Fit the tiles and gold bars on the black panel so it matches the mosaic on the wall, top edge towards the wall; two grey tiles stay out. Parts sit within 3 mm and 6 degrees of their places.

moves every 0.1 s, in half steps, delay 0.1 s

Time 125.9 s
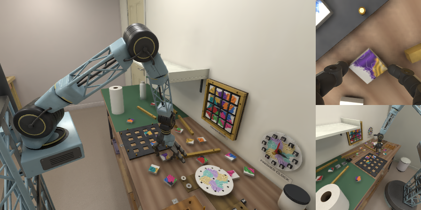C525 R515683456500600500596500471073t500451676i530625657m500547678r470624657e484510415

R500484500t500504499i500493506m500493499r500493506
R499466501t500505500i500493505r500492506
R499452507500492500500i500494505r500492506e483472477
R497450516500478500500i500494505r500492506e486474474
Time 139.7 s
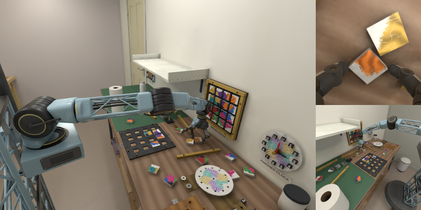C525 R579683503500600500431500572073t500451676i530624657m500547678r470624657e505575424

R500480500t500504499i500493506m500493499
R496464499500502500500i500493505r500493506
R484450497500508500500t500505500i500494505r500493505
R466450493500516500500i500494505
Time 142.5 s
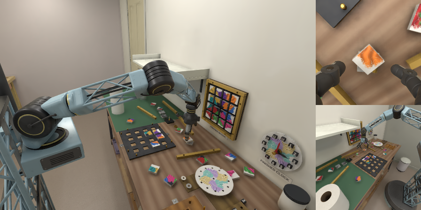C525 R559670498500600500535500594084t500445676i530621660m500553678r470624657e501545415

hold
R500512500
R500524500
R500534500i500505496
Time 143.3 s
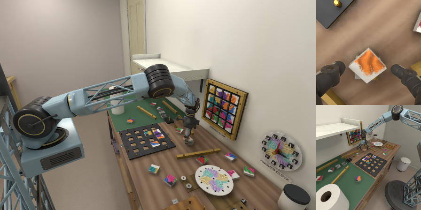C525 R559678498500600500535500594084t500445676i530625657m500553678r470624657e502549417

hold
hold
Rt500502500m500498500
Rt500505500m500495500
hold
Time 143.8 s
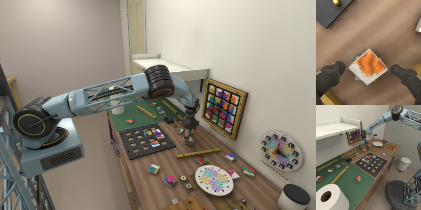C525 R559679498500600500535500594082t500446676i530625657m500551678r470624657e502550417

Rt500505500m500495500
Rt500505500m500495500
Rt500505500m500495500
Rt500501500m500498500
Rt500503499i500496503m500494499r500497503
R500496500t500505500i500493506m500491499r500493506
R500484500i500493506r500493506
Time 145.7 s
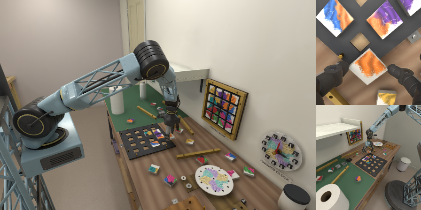C525 R523672494500600500536500593071t500451676i530600674m500546678r470601674e494526413

R464528495
R483516498
hold
hold
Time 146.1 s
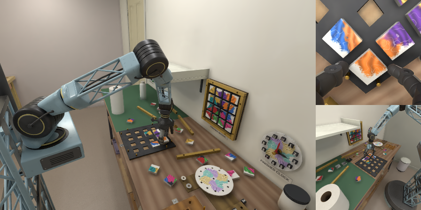C525 R515678493500600500536500593071t500451676i530600675m500546678r470598675e493526415

hold
R501504499
R500508497
R499512499
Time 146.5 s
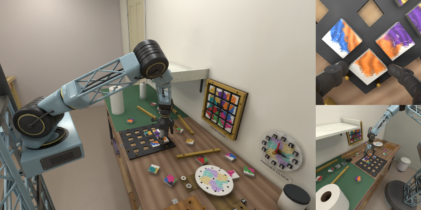C525 R515678493500600500536500593071t500451676i530600675m500546678r470598675e494526415

R499512499
R500512500
R501510499
hold
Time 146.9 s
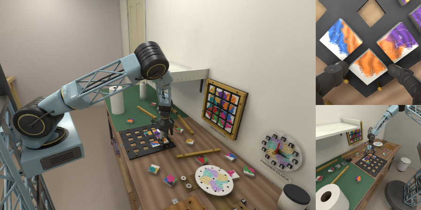C525 R515681493500600500536500593071t500451676i530600675m500546678r470598675e494528416

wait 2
Rt500503500m500495500
Rt500499500m500499500
Rm500501500
Rt500499500
Rt500499500m500501500
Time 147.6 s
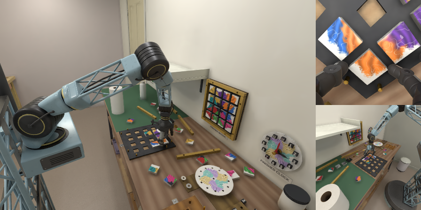C525 R515681493500600500536500593074t500450676i530600675m500548678r470598675e494528416

Rm500501500
Rt500497500m500502500
Rt500498500
R500492500i500507496r500508496
R500476500i500515491r500516491
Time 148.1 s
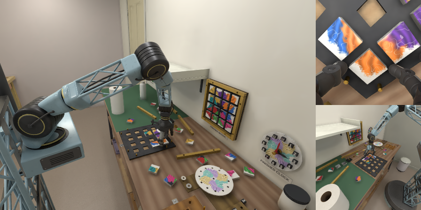C525 R515681493500600500536500593078t500448676i530600674m500549678r470598675e494528416

R507460501499504499500i500516490r500519488
R517452502500510500500i500514490r500516489
R537458504500520500500i500509492r500512491e495488485
R561470504500530500500i500509493r500508494e504504490
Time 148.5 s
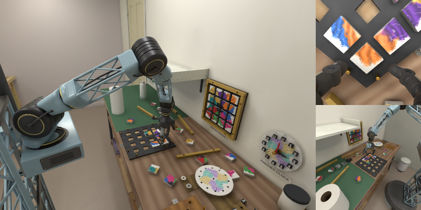C525 R517673493500600500540500592078t500448676i530617664m500549678r470618663e492523415

R585484507499540501500r500505496e510520501
R604494510500550500500e515532511
R614498511500556500500i500502498e517542517
R617500510500556500500i500501499e517548523
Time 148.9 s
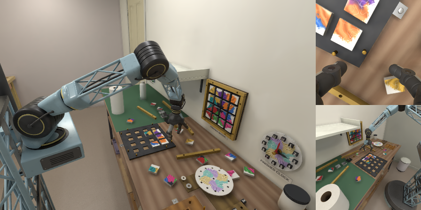C525 R536670495500600500567500574078t500448676i530624658m500549678r470624657e494527414

R610506509500552500500e517552526
R595516507500546497500e516552527
R571524505500534497500
R547526504500524497500
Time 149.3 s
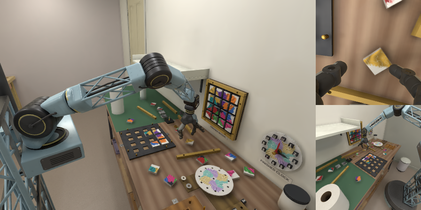C525 R558671496499600500589501545078t500448676i530625657m500549678r470624657e498538419

R527520503500514497500
R510510501
hold
hold
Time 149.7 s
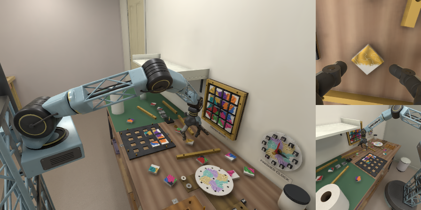C525 R563675497500600500593500537078t500448676i530625657m500549678r470624657e499544423

R500500500
R500506500t500497500m500504500
R499518499
R499528499t500497500
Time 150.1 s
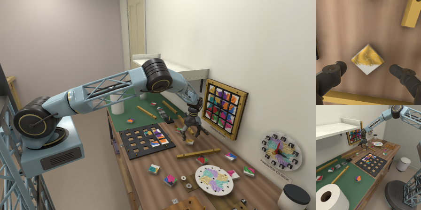C525 R563676497500600500593500537081t500447676i530625657m500551678r470624657e499544423

R500534500
R500532500
R500524500
R499514499
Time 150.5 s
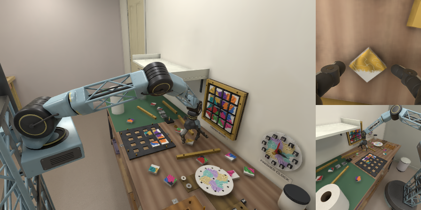C525 R563682497500600500593500537084t500445676i530625657m500553678r470624657e500548424

R499506499
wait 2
Rt500503500m500497500
Rt500505500m500495500
hold
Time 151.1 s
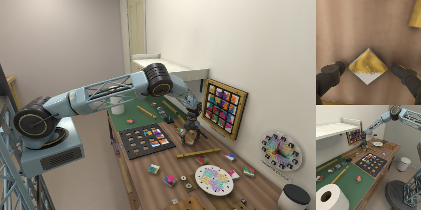C525 R563684497500600500593500537083t500446676i530625657m500552678r470624657e500549424

Rt500505500m500495500
Rt500505500m500495500
Rt500505500m500495500
Rt500501500m500497500
Rt500504499i500495504m500493499r500498502
Rt500505499i500493506m500491499r500493506
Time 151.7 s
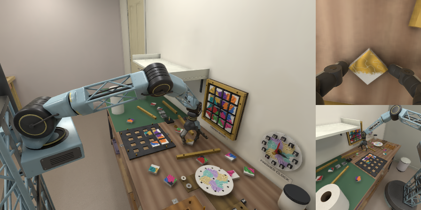C525 R563684497500600500593500537073t500451676i530625657m500547678r470624657e500549424

Rt500506499i500493506m500491499r500491508
R500490500i500492506m500491499r500491507
R500476500i500492506r500492506
R494460500500494500500i500492506r500495504
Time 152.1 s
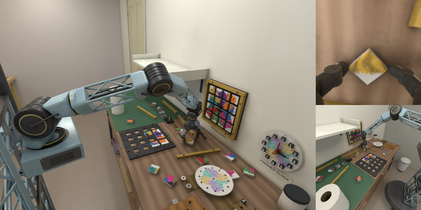C525 R563682497500600500593500537071t500452676i530616664m500546678r470613666e500549424

R482450502500486500500i500492505e493464481
R461448505500470500500i500492505
R435458509500452500500i500492505r500499500
R413470516500432500500i500492504r500499500
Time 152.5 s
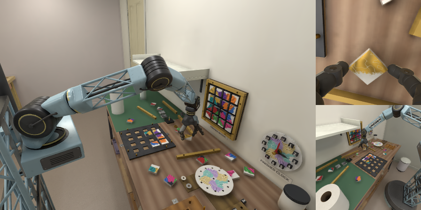C525 R557673497500600500586500552071t500452676i530606671m500546678r470610669e499541421

R392482522499418501500r500498501e489464482
R385492526499410501500i500496502r500495503
R389498535500406503500i500497501r500494504
R393500544500406503500e498498509
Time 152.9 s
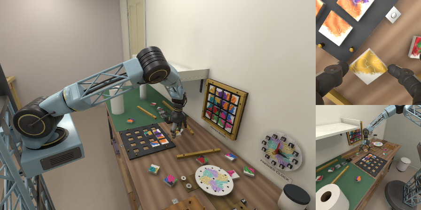C525 R535670502501600499540500592071t500452676i530599674m500546678r470606671e496532418

R400500555500406500500e499506516
R406498563500406500500e500514530
R412500574499406501500r500501499e501522541
R417504584500408503500e501534549
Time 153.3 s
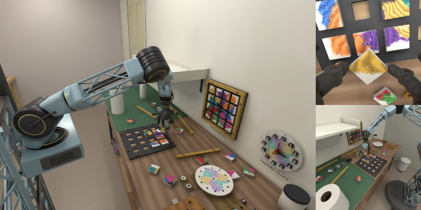C525 R514669514501600499472501596071t500452676i530597675m500546678r470603673e495532421

R423508592501408501500e500542559
R433516587500414500500r500498501e499548561
R444526581500426500500e498552562
R458534565501444501500e499552552
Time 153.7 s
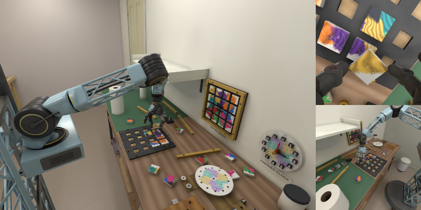C525 R498672533500600499419501559071t500452676i530597675m500546678r470603673e495541433

R474530544501462501500
R486520522503478500500
Rr500498501
R497502500500498500500
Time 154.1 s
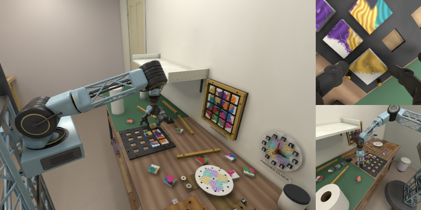C525 R493678541500600500407500536071t500452676i530597675m500546678r470601674e495549442

R501500499500500500500
hold
hold
hold
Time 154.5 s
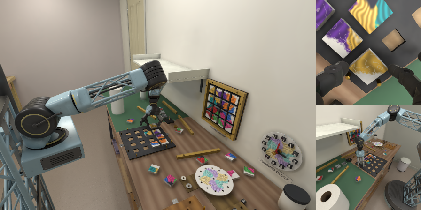C525 R493678541500600500407500536071t500452676i530597675m500546678r470600674e495549442

hold
hold
R500504500499500499500
R501508501
R501512501
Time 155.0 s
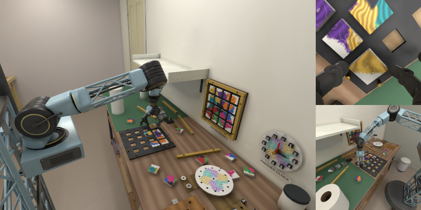C525 R493678541500600499407501536071t500452676i530597675m500546678r470600674e495549443

R500514500
R499514499
R500510500
R500504500
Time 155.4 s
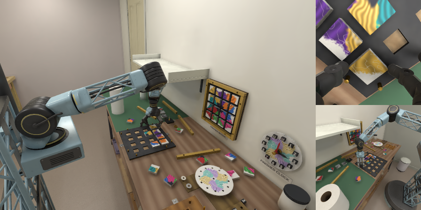C525 R494681541500600499407501536071t500452676i530597675m500546678r470600674e495551444

hold
hold
R500500500
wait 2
Rt500503500m500495500
Rt500499500m500499500
Rm500501500
Rt500499500
Rt500499500m500501500
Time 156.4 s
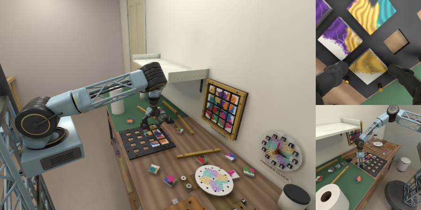C525 R494681541500600499407501536074t500450676i530597675m500548678r470600674e495551444

Rm500501500
Rt500497500m500502500
Rt500498500
R500490500
R500474500
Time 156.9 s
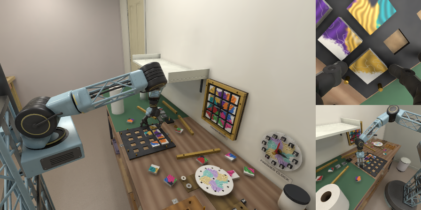C525 R494681541500600499407501536077t500449676i530597675m500549678r470600674e495551444

R494460500i500513493r500512493e498478490
R483454501i500517491r500516490e495474493
R465458503i500521487r500515490e490470502
R441468509i500516489r500512491e485468511
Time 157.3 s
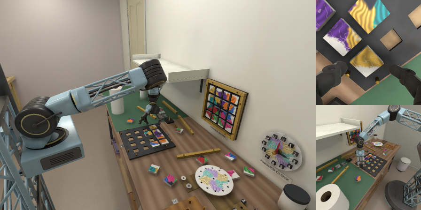C525 R492674541500600499407501536078t500448676i530607670m500549678r470609669e494547442

R417482512i500511491r500510492e481474524
R402490514r500508493e478478534
R390496515i500502498e475482540
R388498515e471484544
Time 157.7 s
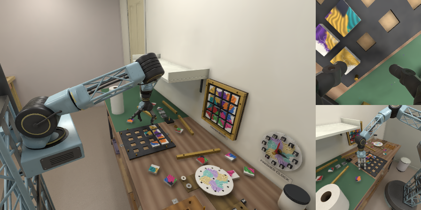C525 R476670544501600499407501536078t500448676i530621660m500550678r470622659e490541446

R389490516i500503497e468480544
R388476515i500505496e465474542
R394466513e467474537
R409468512
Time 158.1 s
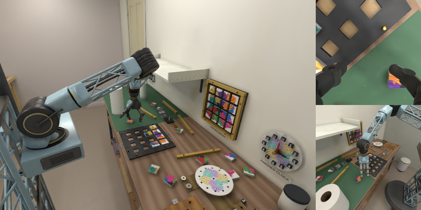C525 R452667547501600499407501536078t500448676i530620661m500550678r470624657e483536456

R433476509
R456484507
R476490503
hold
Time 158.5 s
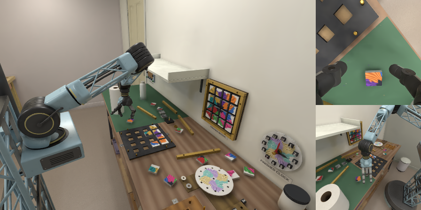C525 R437662550501600499407501536078t500448676i530623659m500550678r470624657e478531461

R497500500
R500500500
hold
B500500497
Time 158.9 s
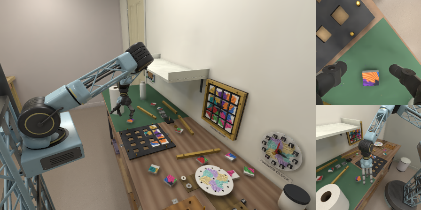C525 R436661550501600499407501536078t500448676i530623659m500550678r470624657e477531462

B500500487
B501500472
R504500498 B501500457
R505500497 B501500446
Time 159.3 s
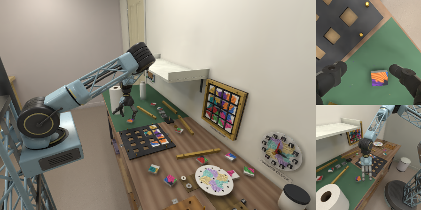C525 R444661546501600499409501541078t500448676i530623659m500550678r470624657e480531458

B501500438
R501498499 B501500432
B501500430
R501500499 B502500432
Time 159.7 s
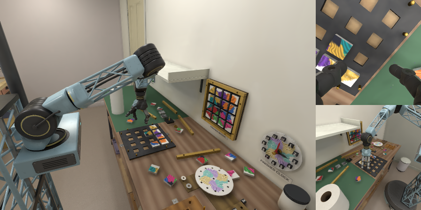C525 R473661530500600499418501557078t500448676i530623659m500550678r470624657e491531437

B502500437
B501500445
B500500457
R496498502 B501500471
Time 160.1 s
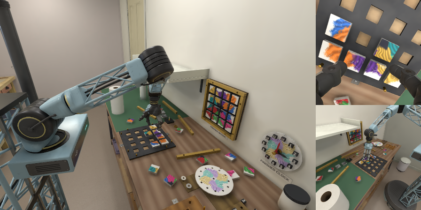C525 R497662509500600499430500571078t500448676i530623659m500550678r470624657e498531414

B501500485
R496500504 B501500491
R497500503 B502500486
B505500473
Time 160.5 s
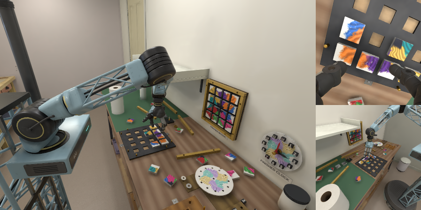C525 R502661504500600499433501574078t500448676i530623659m500550678r470624657e500531407

R505500494 B507500460
B509500449
B511499440
R501500499 B512499433
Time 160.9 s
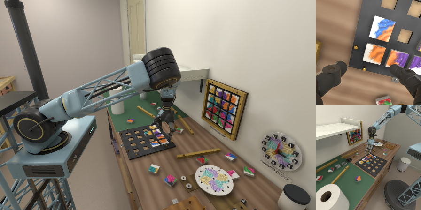C525 R519661486500600499443501582078t500448676i530623659m500550678r470624657e504531393

B513499429
B513499428
R499498499 B513499429
B512499432
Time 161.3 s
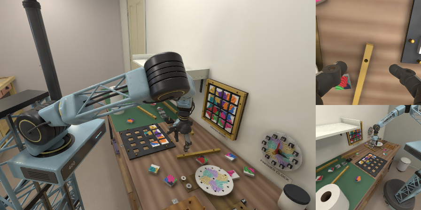C525 R542662453500600499461501592078t500448676i530623659m500550678r470624657e507531366

B511499439
R499500501 B510499447
B508500458
B506500470
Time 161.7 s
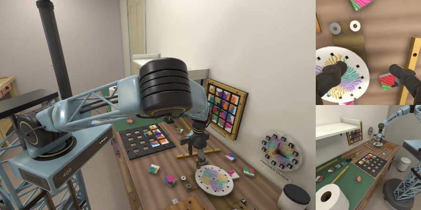C525 R555662423499600499478500597078t500448676i530623659m500550678r470624657e505531342

R497498503 B503500483
R499498504
R499500504
hold
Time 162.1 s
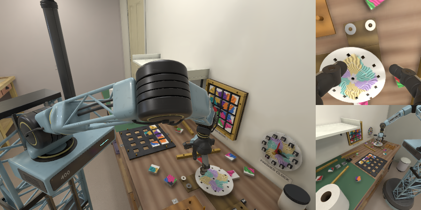C525 R557661416499600500482500598078t500448676i530623659m500550678r470624657e504531334

hold
hold
hold
hold
